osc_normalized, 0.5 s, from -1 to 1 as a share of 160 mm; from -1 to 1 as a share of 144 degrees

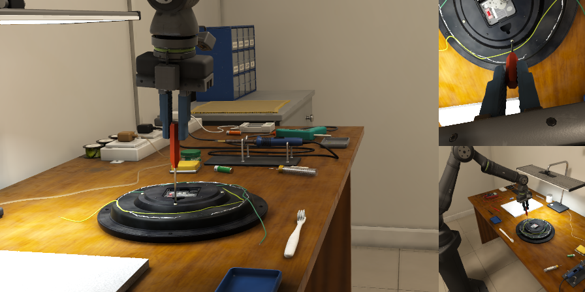R 523 359 168, 16 -2 -99, -69 -72 -10, 15. Camera -368 753 326, 87 -46 -19, -48 -88 -5

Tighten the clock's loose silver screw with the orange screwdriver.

[-0.014, -0.003, -0.002, 0.062, -0.007, -0.403, 0.88]
